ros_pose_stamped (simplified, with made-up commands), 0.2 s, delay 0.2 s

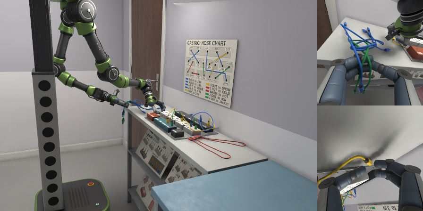R 624 -128 867, 62 -33 -71, 70 65 30, 16, tips 0 -17 130, 12 16 130, -12 15 131. L 427 39 890, 90 -17 -40, -10 -98 19, 0, tips 0 3 129, 12 -2 131, -12 -3 130. Base. Camera -108 -1627 1334, 41 88 -24, 91 -41 3
right_pose: {position: {x: 0.6236, y: -0.1284, z: 0.8669}, orientation: {x: 0.418, y: 0.824, z: -0.010, w: 0.382}}
right_gripper: {position: 0.0156}
right_thumb: {thumb_x: 0.0000, thumb_y: -0.0170, thumb_z: 0.1298}
right_index: {index_x: 0.0115, index_y: 0.0159, index_z: 0.1304}
right_middle: {middle_x: -0.0115, middle_y: 0.0154, middle_z: 0.1305}
left_pose: {position: {x: 0.4266, y: 0.0393, z: 0.8903}, orientation: {x: 0.838, y: 0.010, z: 0.536, w: 0.107}}
left_gripper: {position: 0.0000}
left_thumb: {thumb_x: 0.0000, thumb_y: 0.0035, thumb_z: 0.1290}
left_index: {index_x: 0.0115, index_y: -0.0021, index_z: 0.1307}
left_middle: {middle_x: -0.0115, middle_y: -0.0026, middle_z: 0.1304}
base: {forward: 0.0000, left: 0.0000, turn_left: 0.000}

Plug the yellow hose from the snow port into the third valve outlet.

right_pose: {position: {x: 0.6235, y: -0.1280, z: 0.8582}, orientation: {x: 0.418, y: 0.824, z: -0.009, w: 0.382}}
right_gripper: {position: 0.0159}
right_thumb: {thumb_x: 0.0000, thumb_y: -0.0178, thumb_z: 0.1299}
right_index: {index_x: 0.0115, index_y: 0.0158, index_z: 0.1304}
right_middle: {middle_x: -0.0115, middle_y: 0.0164, middle_z: 0.1301}
left_pose: {position: {x: 0.4266, y: 0.0391, z: 0.8903}, orientation: {x: 0.838, y: 0.010, z: 0.536, w: 0.107}}
left_thumb: {thumb_x: 0.0000, thumb_y: -0.0027, thumb_z: 0.1249}
left_index: {index_x: 0.0115, index_y: 0.0033, index_z: 0.1273}
left_middle: {middle_x: -0.0115, middle_y: 0.0027, middle_z: 0.1279}
base: {forward: -0.0001, left: 0.0000, turn_left: 0.000}
